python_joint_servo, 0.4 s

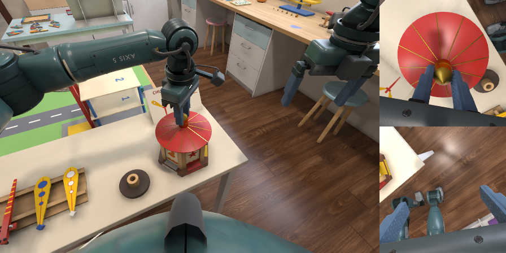R joints 106 61 -89 109 -77 101 -131, 418 -278 1014, 1 1 -100, 0 -100 -1, 110. L joints 88 15 -85 85 -92 94 -46, 474 13 914, 0 0 -100, -90 44 0, 27. Torso joints 335. Base. Camera 108 -1 1263, 68 -1 -73, -2 -100 0
right.servo_j([1.850, 1.059, -1.554, 1.898, -1.352, 1.763, -2.278])
right.gripper.move(0.110)
left.servo_j([1.535, 0.257, -1.488, 1.486, -1.611, 1.639, -0.803])
left.gripper.move(0.027)
torso.move(0.335)
base.move(0.000, 0.000, 0.000)

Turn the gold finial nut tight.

right.servo_j([1.850, 1.057, -1.553, 1.896, -1.352, 1.764, -2.279])
left.servo_j([1.534, 0.257, -1.501, 1.487, -1.606, 1.627, -1.609])
left.gripper.move(0.019)
